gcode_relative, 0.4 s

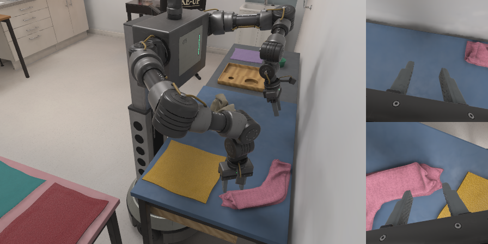R 500 -343 904, 3 3 -100, -77 -64 -4, 54. L 538 122 990, 38 0 -93, 5 -100 2, 46. Base. Camera 637 -1005 1668, -38 71 -59, 88 48 2

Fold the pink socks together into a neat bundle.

T1 G91 G1 X-3.0 Y-1.5 Z-24.2
